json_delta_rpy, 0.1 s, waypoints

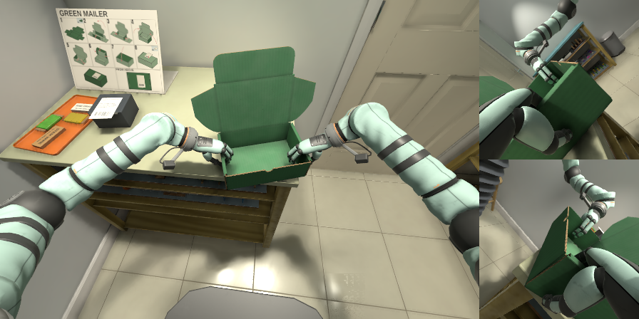R 532 -118 843, -1 14 -99, -8 99 14, 21, tips 13 23 104, 17 56 105, 3 56 105. L 504 110 851, 5 -27 -96, -20 94 -27, 4, tips 13 -31 103, 14 -47 104, 4 -47 103. Base. Head 7 43. Camera 159 10 1328, 60 9 -79, 12 -99 -2

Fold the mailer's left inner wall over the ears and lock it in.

{"right": {"position": {"x": -0.1, "y": -0.4, "z": -0.2}, "rotation": {"roll": -0.2, "pitch": 0.0, "yaw": 0.2}, "grip": 0.27, "thumb": {"thumb_x": -0.4, "thumb_y": -0.4, "thumb_z": 0.3}, "index": {"index_x": 0.0, "index_y": 1.6, "index_z": 0.3}, "middle": {"middle_x": 0.0, "middle_y": -0.2, "middle_z": 0.0}}, "left": {"position": {"x": 0.0, "y": -0.6, "z": -3.7}, "rotation": {"roll": 1.5, "pitch": 0.2, "yaw": -0.5}, "grip": 0.00, "thumb": {"thumb_x": 2.0, "thumb_y": -16.0, "thumb_z": -6.0}, "index": {"index_x": 3.0, "index_y": 11.0, "index_z": -4.0}, "middle": {"middle_x": 0.0, "middle_y": 4.0, "middle_z": -2.0}}, "base": {"forward": -0.1, "left": -0.7, "turn_left": 0.0}}
